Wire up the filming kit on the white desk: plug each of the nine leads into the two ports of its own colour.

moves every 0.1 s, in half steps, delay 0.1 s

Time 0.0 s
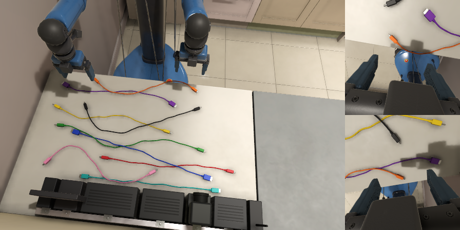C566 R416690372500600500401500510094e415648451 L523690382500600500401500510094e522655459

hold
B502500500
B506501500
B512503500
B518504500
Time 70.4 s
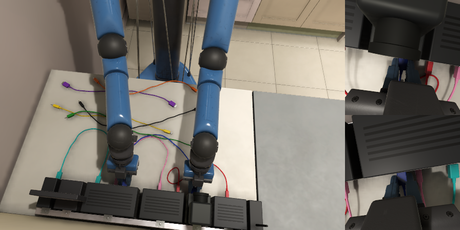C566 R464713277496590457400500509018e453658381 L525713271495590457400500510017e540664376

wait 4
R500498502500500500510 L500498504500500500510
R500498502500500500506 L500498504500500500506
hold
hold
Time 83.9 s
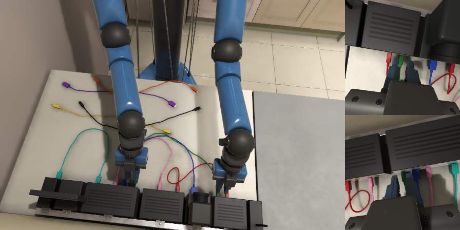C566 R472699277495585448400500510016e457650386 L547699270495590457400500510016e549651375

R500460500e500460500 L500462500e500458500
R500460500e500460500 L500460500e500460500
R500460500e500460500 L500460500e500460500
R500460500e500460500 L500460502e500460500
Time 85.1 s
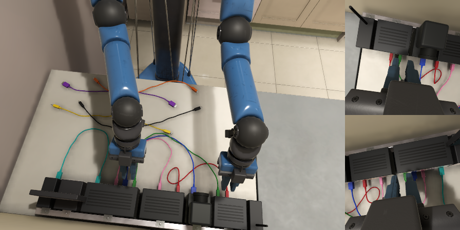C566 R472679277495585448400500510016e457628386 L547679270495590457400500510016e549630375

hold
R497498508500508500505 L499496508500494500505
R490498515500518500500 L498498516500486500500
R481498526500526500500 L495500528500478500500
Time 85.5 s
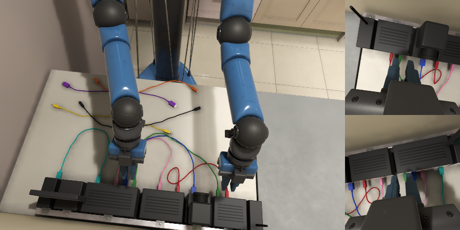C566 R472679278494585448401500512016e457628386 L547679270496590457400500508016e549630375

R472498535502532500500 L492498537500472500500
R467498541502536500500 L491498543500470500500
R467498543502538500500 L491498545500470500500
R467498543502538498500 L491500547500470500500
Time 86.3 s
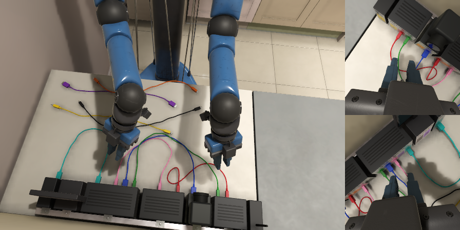C566 R459679294469586460420500560021e456636395 L544679288515590460407499464021e544641390

R467500544502536500500 L491500545500470498500
R467498543502536498500 L491500547502470498500
R465500542500536498500 L491500547502470500500
R465502542500536498500 L493502545500470500500
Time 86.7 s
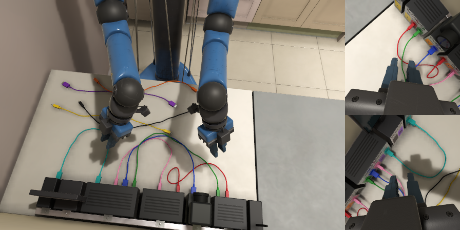C566 R452679304460587471440500580021e455638398 L542679298524590465417500444021e542644396

R467504543502536498500 L493506545500470500500
R467512543502536500500 L491512545500470500500
R467520543502536500500 L491520545500470500500
R467524543500536498500 L493524545502470500500
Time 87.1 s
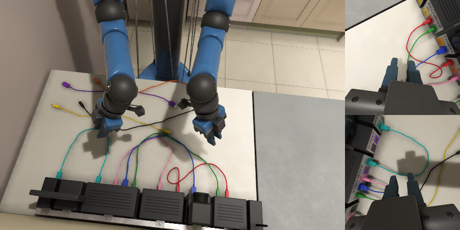C566 R444681314455588483465500594021e453640401 L540680309532590471433500426021e540646401

R467526543500538498500 L491526545502470500500
R467528543500538498500 L491528547500470500500
R467528543500536498500 L491528547500470500500
R465526544500536498500 L493526545500470500500
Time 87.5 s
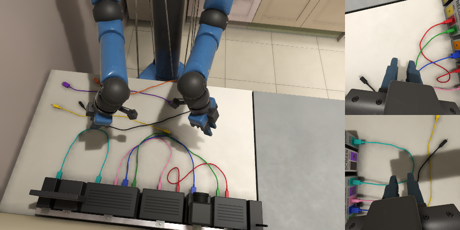C566 R437686323453588496493500600021e450642403 L538686319537590479452500412021e540648406

R467526544500536498500 L491526545500470500500
R467526543500536498500 L491528545500470500500
R467528543500536498500 L493528545502468500500
R467526543500536498500 L491526545502470502500
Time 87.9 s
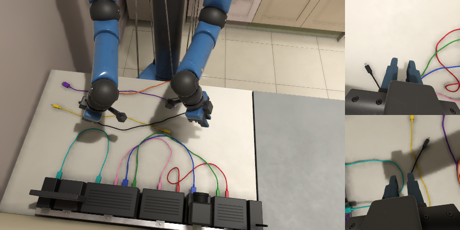C566 R429693333455589509521500598021e446644407 L536693329541590489474500403021e539649410

R467526543500536500500 L491526547500470502500
R467526543500536500500 L491526547500470500500
R467526543498536498500 L491526547500470500500
R467526543498536498500 L491528545500470500500
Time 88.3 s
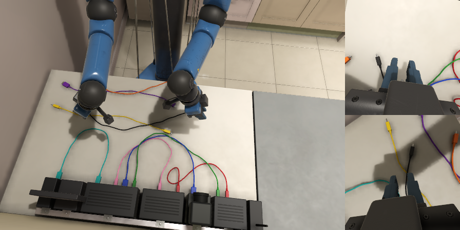C566 R422699342461589521548500588021e443645410 L534699339542591499498500400021e540650414

R467526543500534498500 L493528545500470500500
R467526541500536500500 L491526543500470500500
R472524537498534500500 L491524539502470500500
R479516528498528500500 L495518530502476502500
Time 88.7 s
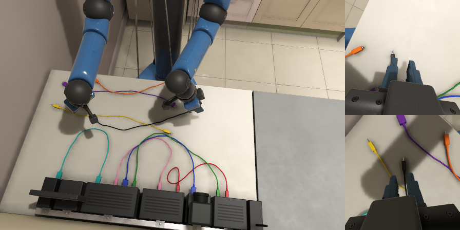C566 R415705352469590530570500571021e439647413 L533705350542591509521499402021e541651417

R488510517500520498500 L498510518500482500500
R495504507500510500500 L499504508
hold
R500500500500500500500
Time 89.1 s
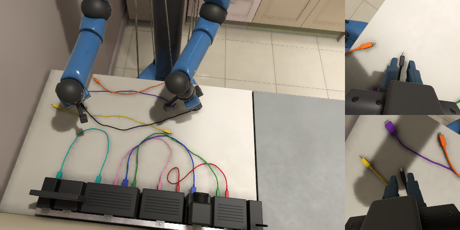C566 R411708356475590534581500559021e437647415 L532708354540590515535500406021e541651418

hold
R500500500 L500500500
R500506500500496500500 L500508500500498502500
R500518500500490500500 L502518498
R500534500498490500500 L502534498500498500500
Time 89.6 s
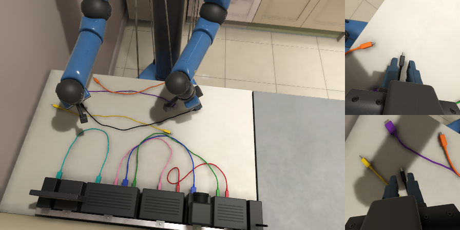C566 R411708356474590534580500560021e437647415 L532709354539591515535500406021e541651418

R502546500498492500500 L500544500
R502540500 L500538500
R500526500 L500526500
L500512500
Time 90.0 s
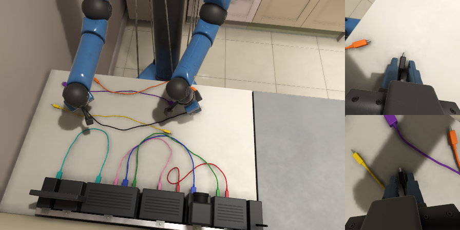C566 R412717356472591532576500565021e438648415 L532717354539591515536500407021e541651417

R500502500
hold
R500498500500500500479 L500500502500500502479
hold
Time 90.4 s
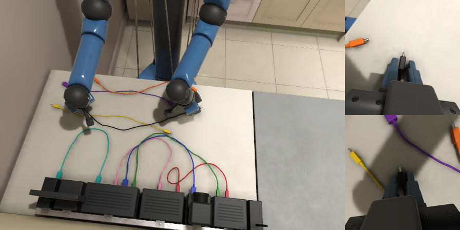C566 R411719356473591532576500565021e438647415 L532718354539591515536500407021e541651417

hold
hold
hold
hold
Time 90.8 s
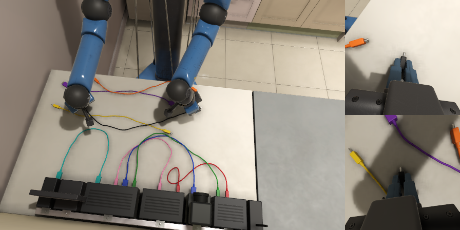C566 R411718356473591532576500565011e438647415 L532718354538591515536501407010e541651417

hold
hold
R500472500 L500472500
R500444498500496500500 L500444498500502500500
R501434492500486500500 L495438491500510498500
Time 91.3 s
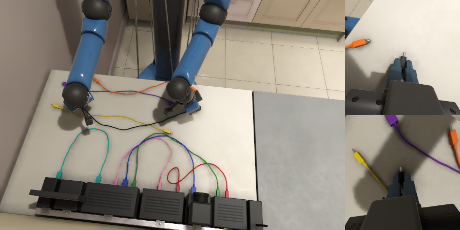C566 R411714356472591531576501565010e438648415 L532714354538591515536500407010e541651417

R504432484502476500500 L490444483500520498500
R507430473502470500500 L483450470500528500500
R508430463500466500500 L478456461500530500500
R509432461500464500500 L475458457500532500500
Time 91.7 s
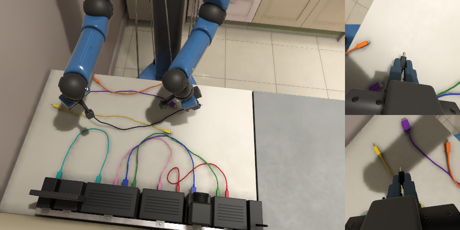C566 R412699351467591526562500579010e439648416 L529702349541591508519500402010e540651417

R509436461502464500500 L475462457500532500500
R509456459502464500500 L477480457500532500500
R509476461500462500500 L475500457500532500500
R509490461498462500500 L475512459498532500500
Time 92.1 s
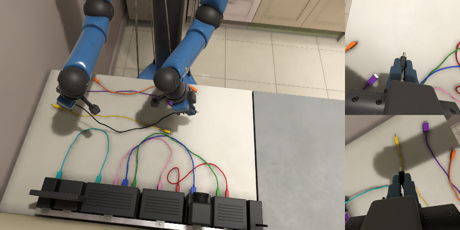C566 R414687342461591516537499593010e440646412 L523696339542591498495500400010e536649411

R509498459498464500500 L475518459498532500500
R509500459500464500500 L475518457500532500500
R509500461500464500500 L475514457500532502500
R509500461500464500500 L475512459498532502500
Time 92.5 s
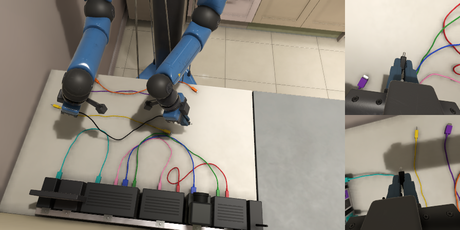C566 R416686333458591504509500600010e441645410 L518700329540591488470500405010e533647407

R509500461500462500500 L475510459498532500500
R509498461498462500500 L477506459500532500500
R509500461498464500500 L475502457500532502500
R509500461500464500500 L475502459500532502500
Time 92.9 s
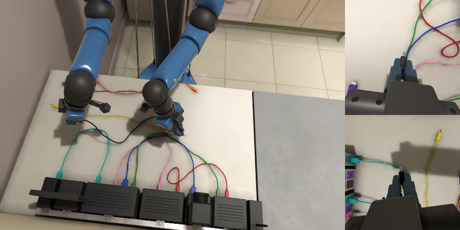C566 R418686324459591492480500598010e442645408 L512702320536591478447500415010e530645403

R509498461500464500500 L477498459498532500500
R509498461500464500500 L477496457498532500500
R511500461500462500500 L475492457500532500500
R509500461498462500500 L475490459500532500500
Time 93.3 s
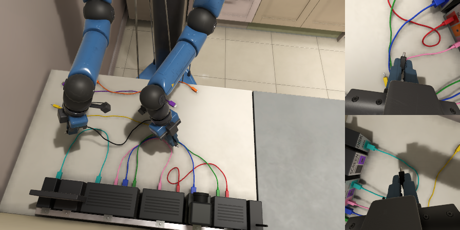C566 R420686315462591481454500589010e442643406 L506702310529591469428500431010e528643399

R509500461498464500500 L475488459500532500500
R509498461500464500500 L477486459500532500500
R509498461500464500500 L477482457498532502500
R509498461500464500500 L477480457500532502500
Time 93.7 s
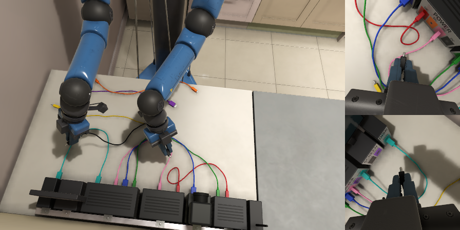C566 R422686306469591471430500572010e441642403 L501699301521591463413500451010e526640393

R511498461498462500500 L475478457500532500500
R509498461498462500500 L475476459500532500500
R509500461500464500500 L475474459500532500500
R509498461500464500500 L475472459500532500500
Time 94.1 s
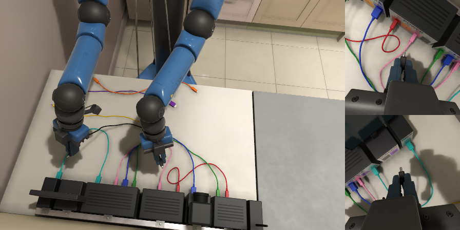C566 R424686297479590463413500549010e440640399 L495694291511591459403500474010e525636387

R509500461500464500500 L477472459498532500500
R508498463498464500500 L478474461498532502500
R508498467498464500500 L480476463500530502500
R507498477500470500500 L485480474500524500500
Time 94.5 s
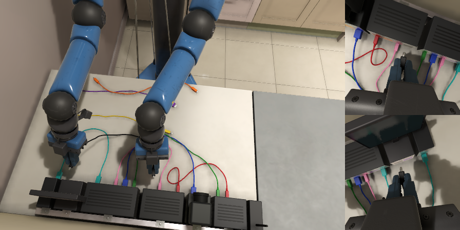C566 R426687288490590458403500523010e438635393 L490688282500590457400499499010e523630381

R504498484500480500500 L490486485500518500500
R503500494500490498500 L495494493
L498496498500502500500
hold
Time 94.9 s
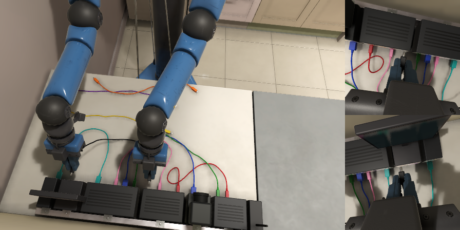C566 R426687285496590457400501510010e436633390 L488686279495591458400499510010e523627377

hold
L502502502
R500508500e500508500 L502508502e500510502
R500522500e500522500 L500522500e500522500
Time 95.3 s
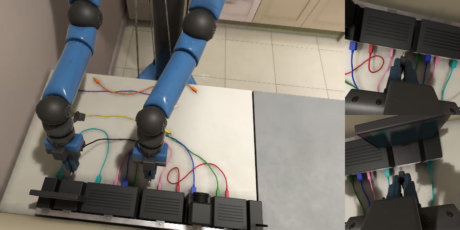C566 R426687285496590457400501510010e436633390 L488686279495591458400499510010e523626377

R500536500e500536500 L500536500e500536500
R500546500e500542500 L500546500e500542500
R500552500e500542500 L500552500e500542500
R500548500e500540500 L500548500e500540500
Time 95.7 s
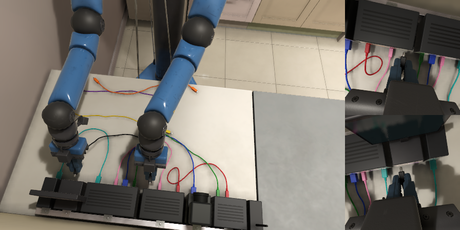C566 R426696285496590457400501510010e436640390 L488696279495591458400499510010e523633377

R500538500e500540500 L500540500e500540500
R500536502e500540500 L500536502e500540500
R500536502e500540500 L500536502e500540500
R500536502e500540500 L500536500e500540500
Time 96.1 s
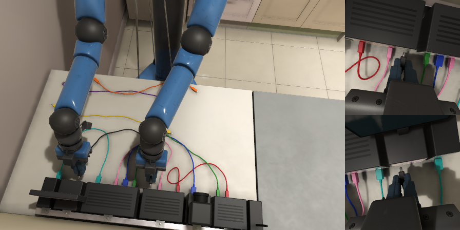C566 R426706285496590457400501510010e436649390 L488705279495591458400499510010e523642376

R500536500e500540500 L500536500e500540500
R500528500e500540500 L500528500e500542502
R500514500e500526500 L500514500e500528502
hold
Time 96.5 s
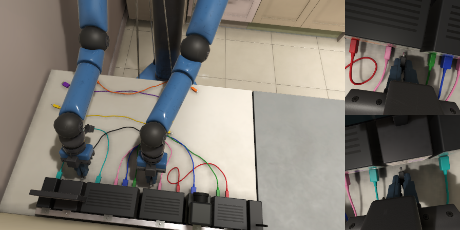C566 R426713285496590457400501510010e436658390 L488712279495591458400499510010e523652377

L500498502
hold
hold
R500502496 L498504496
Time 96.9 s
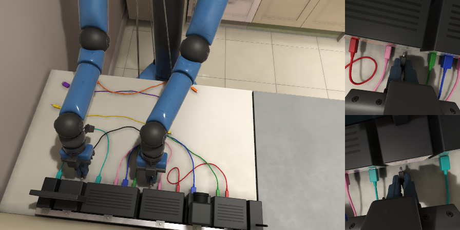C566 R426712285496590457400501510010e436659390 L488712279495591458400499510010e523653377

R499502494 L499506494
R499500492 L499502492
R499500490 L499500490
R499500488500500502500 L499498488
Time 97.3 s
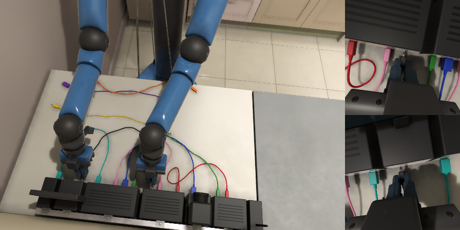C566 R426713283496590457400501510010e436658388 L487713277495591458400499510010e522651375

R500498484 L500498486
R498498480 L498500482
R497500477 L499500476
R497500475 L499500476
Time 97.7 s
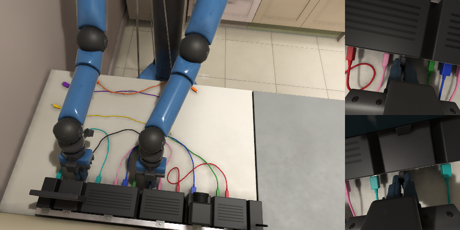C566 R426713281496591458400500510010e436655385 L487713275495591458400499510010e521647372

R497500471 L497500473
L497502471
R497500473 L499502476
R497500490 L499502490
